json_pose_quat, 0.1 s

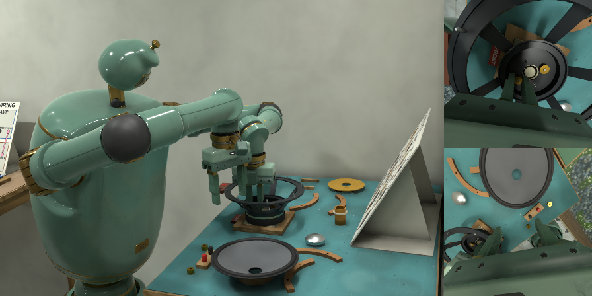R 453 -8 166, 0 0 -100, -39 -92 0, 68. L 418 189 57, 0 0 -100, 97 25 0, 15. Base. Camera 1062 -1049 616, -49 83 -27, 87 49 -7
{"right": {"position": [0.453, -0.008, 0.166], "rotation": [0.002, -0.980, 0.200, -0.001], "gripper": 0.068}, "left": {"position": [0.418, 0.189, 0.057], "rotation": [0.000, -0.611, -0.791, -0.001], "gripper": 0.015}, "base": [0.000, 0.000, 0.000]}

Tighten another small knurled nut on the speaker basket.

{"right": {"position": [0.453, -0.007, 0.165]}, "left": {"position": [0.418, 0.189, 0.056], "rotation": [0.000, -0.787, -0.617, -0.001], "gripper": 0.000}, "base": [0.000, 0.000, 0.001]}
